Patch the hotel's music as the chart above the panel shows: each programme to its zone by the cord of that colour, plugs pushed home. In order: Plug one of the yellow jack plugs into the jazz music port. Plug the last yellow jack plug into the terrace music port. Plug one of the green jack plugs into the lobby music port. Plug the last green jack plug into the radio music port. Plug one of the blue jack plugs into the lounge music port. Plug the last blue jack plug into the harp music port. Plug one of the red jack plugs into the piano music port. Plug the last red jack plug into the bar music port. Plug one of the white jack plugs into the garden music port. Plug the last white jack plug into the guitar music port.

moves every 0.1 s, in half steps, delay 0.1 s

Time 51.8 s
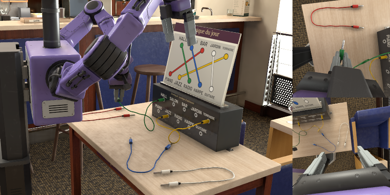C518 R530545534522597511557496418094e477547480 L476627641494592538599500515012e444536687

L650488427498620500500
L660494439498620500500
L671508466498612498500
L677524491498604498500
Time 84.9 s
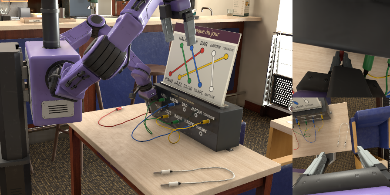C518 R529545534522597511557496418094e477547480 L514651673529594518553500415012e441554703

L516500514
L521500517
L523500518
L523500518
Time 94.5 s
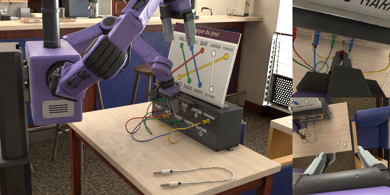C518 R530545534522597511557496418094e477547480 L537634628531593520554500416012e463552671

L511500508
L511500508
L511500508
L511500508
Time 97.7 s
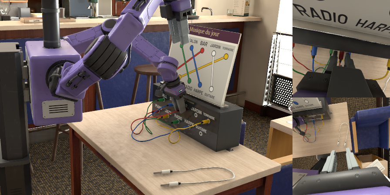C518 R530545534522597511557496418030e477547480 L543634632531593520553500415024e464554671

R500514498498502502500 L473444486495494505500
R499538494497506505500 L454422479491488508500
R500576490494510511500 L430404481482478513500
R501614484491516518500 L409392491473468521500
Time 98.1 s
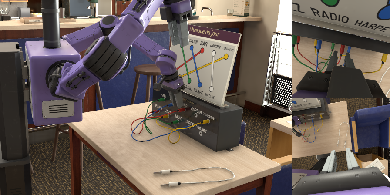C518 R530547534521597510555496417030e477548480 L539626630529594518556499417024e462551672

R501646482488520524500 L398386511463460524500
R501666480486522527500 L396384533456454528500
R501678480486522529500 L402386557452452526500
R500682478487524531500 L411386573447452525500
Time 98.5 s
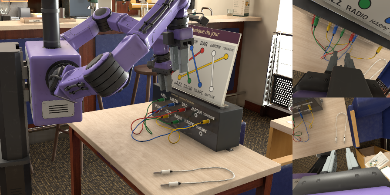C518 R530566531511599503548497413030e478557476 L526611631517598508570493429024e454543681

R498684478487524531500 L422386582445452521500
R498684478489524530500 L431382584442452516500
R499684480489524530500 L440376581439450512500
R499682480491524530500 L448368577436448506500
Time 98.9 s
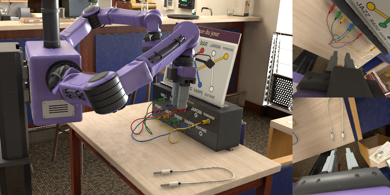C518 R530598527493600495536498407030e479568473 L513591644507597479588484455024e439543698

R499682480493524530500 L456360568434448503500
R499682482495524529500 L465356560431448497500
R497674484494522527500 L474358549434452491500
R498658486496520525500 L482366539439456486500
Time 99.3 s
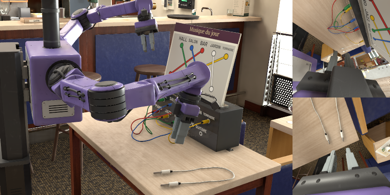C518 R530623525478597493525499403030e480573472 L507572654514587453596476484024e424547710

R498634490497516521500 L488384528449464484500
R499608494498512514500 L493406519459470484500
R501574496 L496432511472480488500
R502542498501504504500 L499460504483488493500
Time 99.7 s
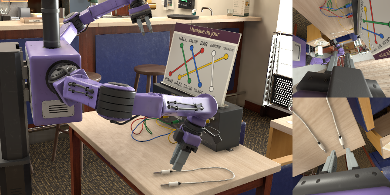C518 R530645523464593494516500401030e485575476 L504553659532568434594468513024e414552715

R502518500
hold
hold
hold
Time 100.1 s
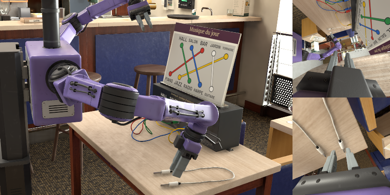C518 R530651523463593495514500401030e487575477 L504548659537562431592467520024e411553716

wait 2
R500518498500488498500e502510500
R499536496500478498500e509512507
R499550494500476498500e511514508
R499552496500482500500e514508512
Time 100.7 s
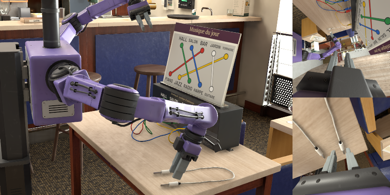C518 R530654523464593492520500402030e487576477 L504548659538562431592467520024e411553716

R500540498
R500528500
R500516500
hold
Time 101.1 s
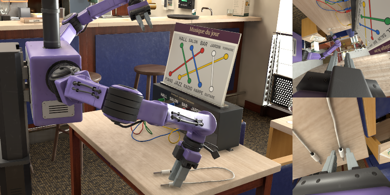C518 R530660522464593490526500403030e489577479 L504548659537562431592467520024e411553716

hold
hold
hold
R500500500500500500470
hold
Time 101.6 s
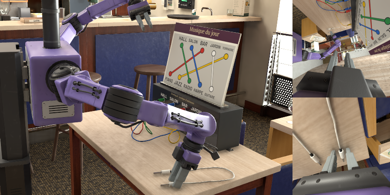C518 R530661522464593490526500403030e489577479 L504548659537562431592467520024e412553716

hold
hold
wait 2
R500474502500496500500
R499446508500488500500
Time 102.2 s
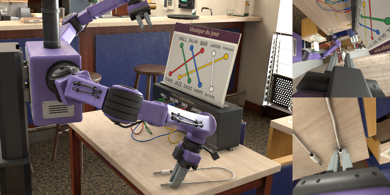C518 R530661522464593490526500403012e489577479 L504548659537562431592467520024e412553716

R500414526500464498500
R500398547500438500500
R501402569498412500500
R503416583498394500500
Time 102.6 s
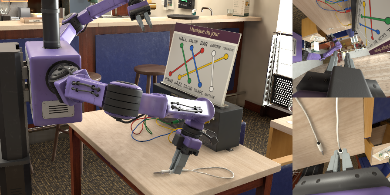C518 R530648526467593484545500410012e489574479 L504548659537562431592467520024e412553716

R503436591498386500500
R503450595498382500500
R500460597500382500500
R500468599500382500500
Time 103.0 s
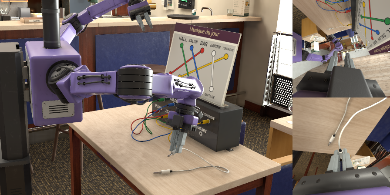C518 R531638540483593467588499452012e496565488 L504548660537562431592467520024e412553716

R499474604500382500500
R497478606500382500500e527466568
R497482608500382500500
R495484608500382500500
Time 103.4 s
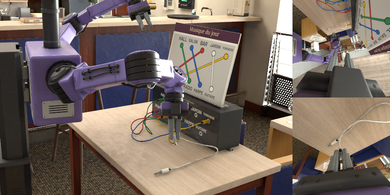C518 R531634556506593463599499513012e502557500 L504548659537562431592467520024e412553716

R497488608500382500500
R498488610500382500500
R500492611500382502500
R504492611500380502500
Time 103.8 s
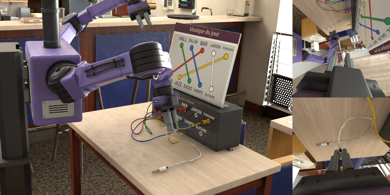C518 R531632573527592472572500569012e504553509 L504548659537562431592467520024e411553716

R510494610500380502500
R516496607502380500500e509508517
R525498605502382500500e510516513
R535500604502384500500e512522514
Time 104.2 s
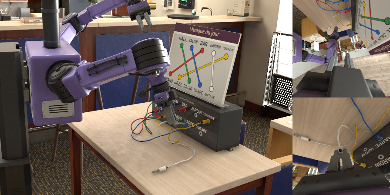C518 R532631590537593493516501599012e506552514 L504548660537562431592467520024e411553716

R549504599502394500500e515526518
R560508592502406500500
R563512577502428500500
R560514559502452500500
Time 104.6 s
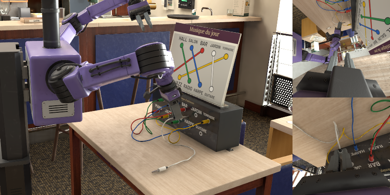C518 R539632605535593514461501592012e508555517 L504548659538562431592467520024e411553716

R544510535502474500500
R525506516502488500500
R511502504
hold
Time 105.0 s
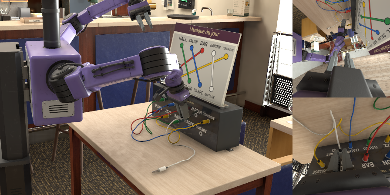C518 R546634611532593520446501584012e510558521 L504548660537562431592467520024e411553716

hold
hold
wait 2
R502500500
R506500501500502500500
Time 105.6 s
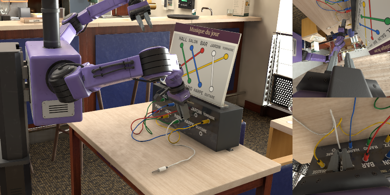C518 R546634611532593520446500584012e510558521 L504548660537562431592467520024e411553716

R509502503
R511502504
R511502506
R513500508
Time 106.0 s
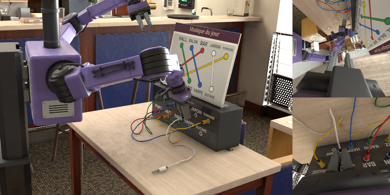C518 R547634611532593520447500585012e510559522 L504548659537562431592467520024e411553716

R513498508
R513498508
R515500508
R515500508 L500500500
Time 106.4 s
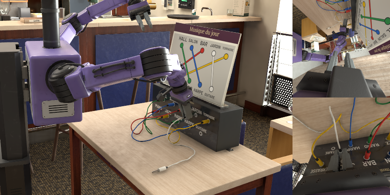C518 R549634612532593520447500585012e511559523 L504548659538562431592467520024e411553716

R513500508
R513500508
R516500510
R520500511
